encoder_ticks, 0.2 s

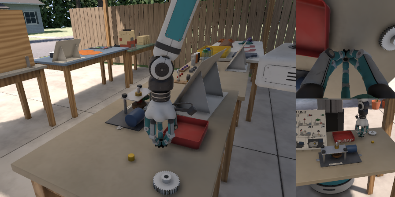R joints -42 45 114 -1 21 -18, 400 307 52, 0 -1 -100, 49 87 0, 18, tips 0 -16 146, 16 -5 146, 10 14 146, -10 13 146, -16 -5 146. Torso joints 832. Camera 44 775 438, 61 -70 -37, -76 -65 -3
1569,2564,3346,2041,2282,1842,18,0,-16,146,16,-5,146,10,14,146,-10,13,146,-16,-5,146,832

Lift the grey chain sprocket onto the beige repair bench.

1542,2592,3344,2048,2257,1868,3,0,-4,139,-2,0,135,-1,-1,135,1,-2,136,0,1,136,832
